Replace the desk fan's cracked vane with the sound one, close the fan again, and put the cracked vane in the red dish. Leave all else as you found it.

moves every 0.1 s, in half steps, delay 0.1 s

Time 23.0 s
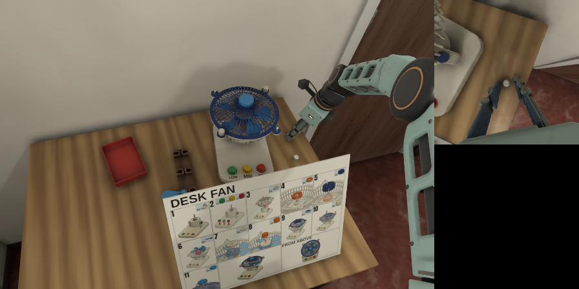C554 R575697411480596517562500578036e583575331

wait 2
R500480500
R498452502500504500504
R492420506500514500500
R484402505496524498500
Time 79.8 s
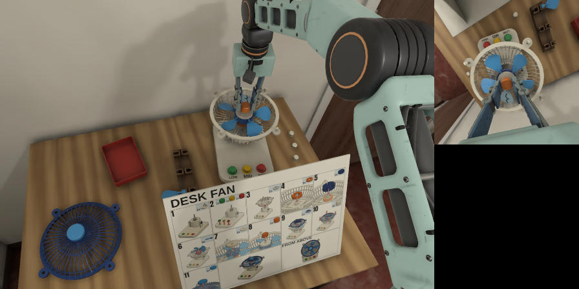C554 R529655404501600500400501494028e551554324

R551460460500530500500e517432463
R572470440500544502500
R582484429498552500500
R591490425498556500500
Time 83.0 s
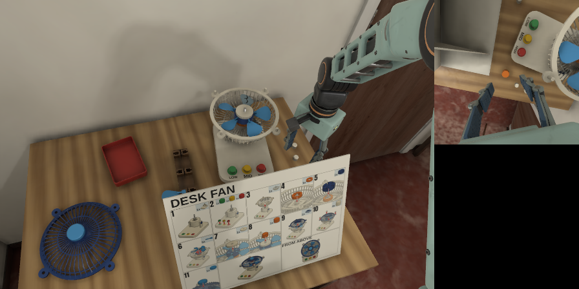C554 R567665372500600500431500573070e563532310

R469408529498520500500
R449432542498532498500
R430464558498542498500
R418492569500550500500
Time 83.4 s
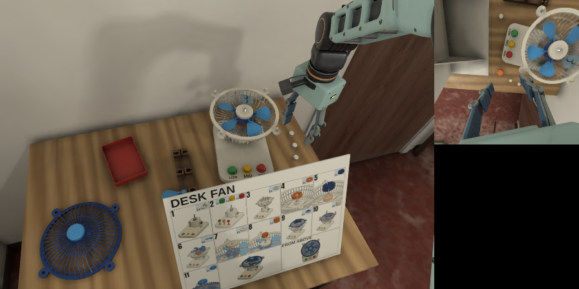C554 R557649381500600500449501586070e556531308

R416512571500552500500e441558542
R418516569500552500500
R418516567502550500500
R426516564502548500500
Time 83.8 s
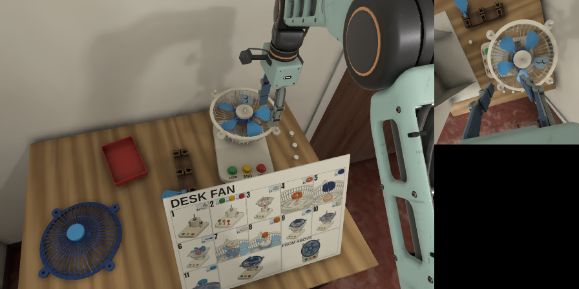C554 R538651396500600499487501599070e544545317

R442516548502536500500
R461516533502524500500
R481508515
R496502506
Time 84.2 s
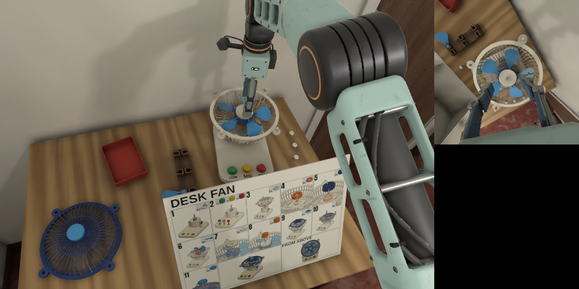C554 R529654404500600499507501600070e540556322

hold
R500500500
R500504500500502500494
R500518500
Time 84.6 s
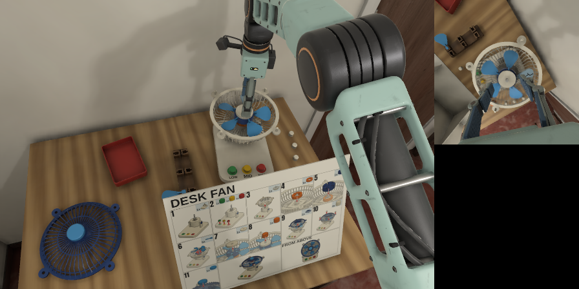C554 R529655404500600499507501600070e540556322

R500534502502500500500
R500536502
R500526500
R500514500
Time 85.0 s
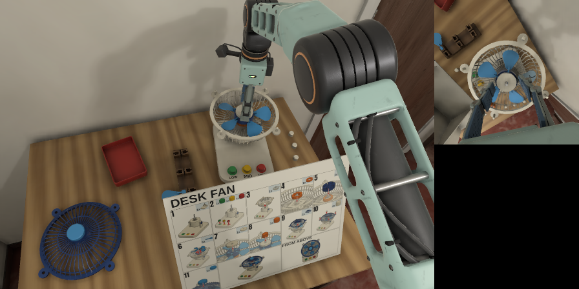C554 R529661404500600500507500600064e540558323

hold
hold
R500500498500500500460
R500500500500500500460
R500500500500500500460
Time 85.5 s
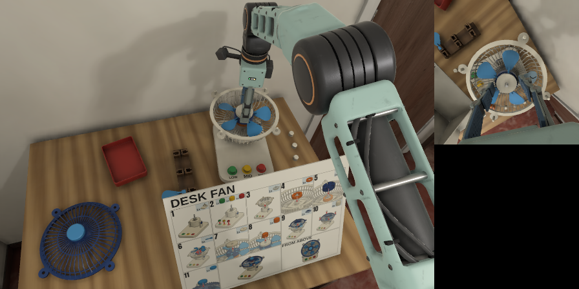C554 R529662404500600500507500600064e540558323

hold
hold
hold
R500500500500500500460
R500500500500500500460
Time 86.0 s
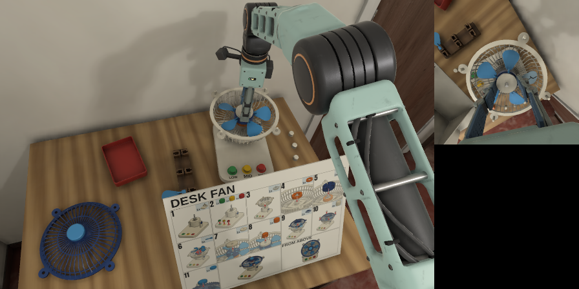C554 R529662404500600500507500600050e540558323

R500500500500500500490
R500500500500500500490
R500500500500500500490
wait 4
R500480500
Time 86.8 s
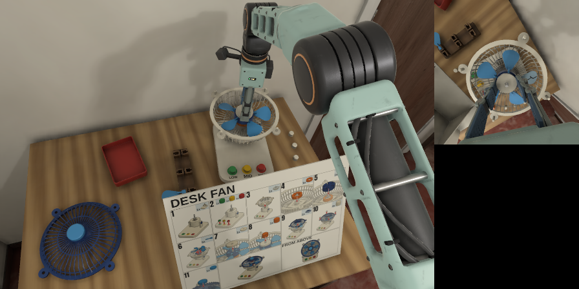C554 R529662404500600500507500600049e540558323

R502460500
R510446494500504500500
R525446485500508500500
R553458468500516500500
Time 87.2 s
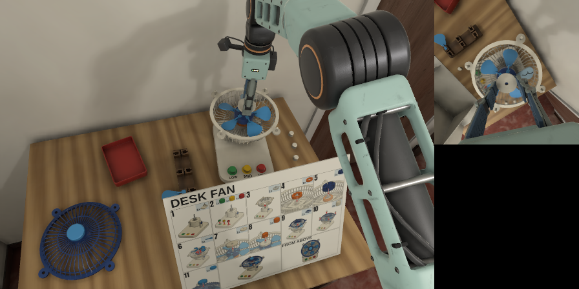C554 R532652403500600501510499599049e541551320

R584476453498524500500e523438467
R598492443498528500500
R598502443498530500500
R596510443498530500500
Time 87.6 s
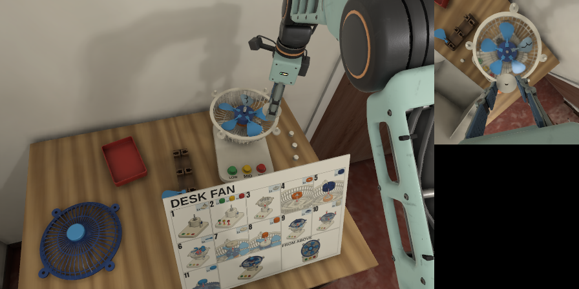C554 R551649391500600501530500595049e547538313

R594518445498528500500
R582548453500524500500
R567578460500520498500
R557590466498516498500
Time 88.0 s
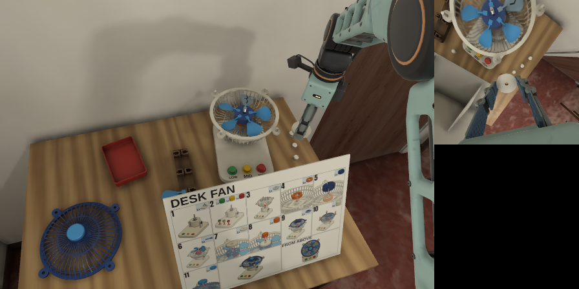C554 R569659380499600501547500588049e554535312

R557592468498516498500e519534531
R555590470500516500500e523536531
R551590470502516500500e529540531
R543588475502512500500
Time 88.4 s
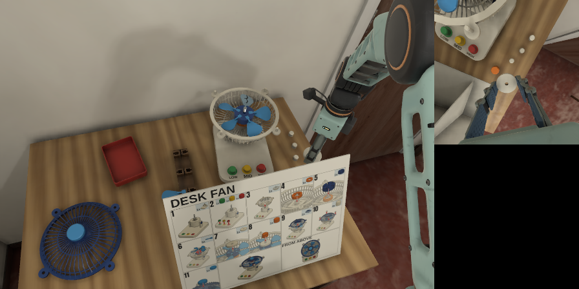C554 R581680373500600500558500582049e560544319

R531580481500508500500
R516562491500506500500
R508548496
R502532498
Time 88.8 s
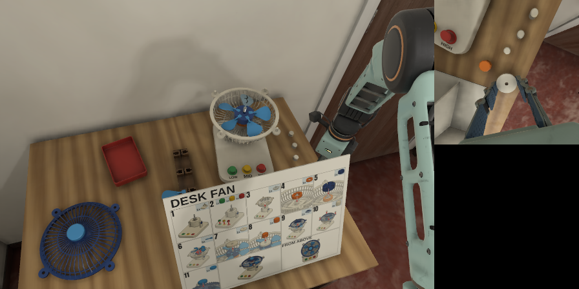C554 R586694371499600500562500579049e565553325

R500522500
R500512500
R500504500500500500516
hold
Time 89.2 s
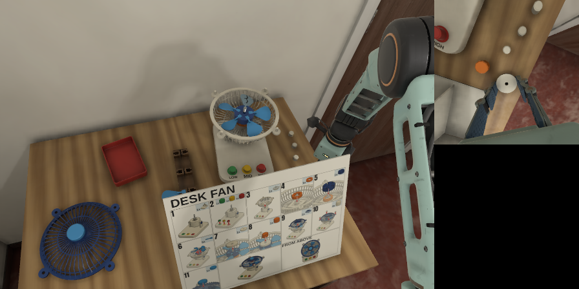C554 R586697371499600500562500579050e565555326

hold
hold
hold
hold
R498474500
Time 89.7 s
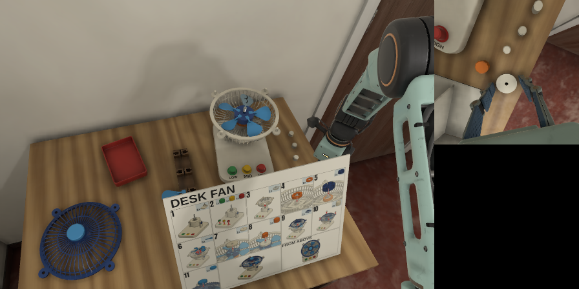C554 R586697371500600500562500579065e565555326

R498446502502502500495
R492418508502506502500
R483400515502510504500e477438461
R473390523504514504500
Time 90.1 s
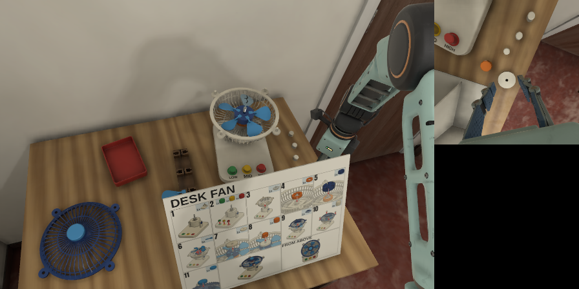C554 R585684372499600502564500577060e562543319

R465394527506518506500
R457398539506526506500
R446412550504532506500
R428438566502542502500
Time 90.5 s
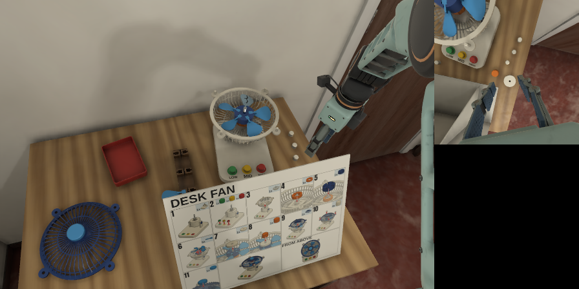C554 R577661379495600507576499565060e556534311

R418464573500548500500
R411486577498552500500
R409494581500554500500
R409498581502554500500e439568528
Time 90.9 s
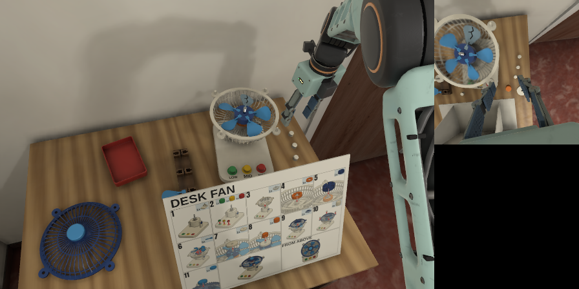C554 R559653395497600508594500533060e543543315

R411500579502552500500e447578530
R411502579502552500500
R420506573502548500500
R440516552502536500500
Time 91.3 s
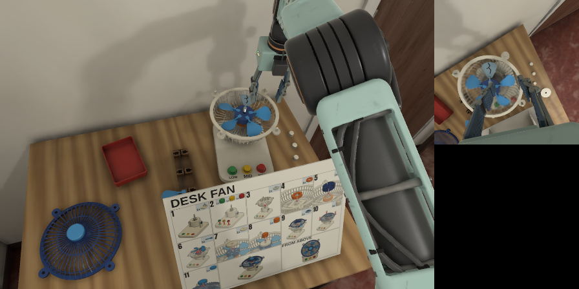C554 R539653412501600508600499494060e534562323

R465524533502522502500
R485516518502510502500
hold
hold
